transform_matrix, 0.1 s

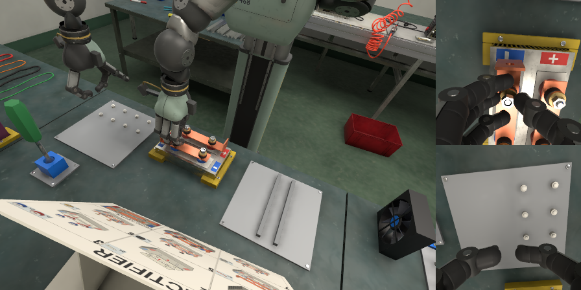R 554 -304 127, 1 0 -100, -100 1 -1, 13, tips 0 -16 129, 23 102 129, 0 14 130, -23 101 130. L 541 -48 89, -1 -2 -100, -100 0 1, 14, tips 0 15 145, 23 -4 145, 0 -16 148, -23 -3 145. Base. Camera 903 200 517, -66 -23 -72, -44 89 12
right matrix: -0.014 -1.000 0.008 0.554 -1.000 0.014 0.000 -0.304 0.000 -0.008 -1.000 0.127; gripper: 0.013; thumb: 0.000 -0.016 0.129; index: 0.023 0.102 0.129; middle: 0.000 0.014 0.130; ring: -0.023 0.101 0.130
left matrix: 0.002 -1.000 -0.006 0.541 -1.000 -0.002 -0.016 -0.048 0.016 0.006 -1.000 0.089; gripper: 0.014; thumb: 0.000 0.015 0.145; index: 0.023 -0.004 0.145; middle: 0.000 -0.016 0.148; ring: -0.023 -0.003 0.145
base: 0.000 0.000 0.000

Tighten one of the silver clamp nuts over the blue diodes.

right matrix: -0.013 -1.000 0.008 0.554 -1.000 0.013 0.000 -0.304 0.000 -0.008 -1.000 0.127; thumb: 0.000 -0.016 0.128; index: 0.023 0.102 0.130; ring: -0.023 0.102 0.129
left matrix: 0.080 -0.997 -0.006 0.541 -0.997 -0.080 -0.015 -0.048 0.014 0.007 -1.000 0.089; gripper: 0.020; thumb: 0.000 0.018 0.144; index: 0.023 -0.008 0.145; middle: 0.000 -0.020 0.148; ring: -0.023 -0.008 0.145
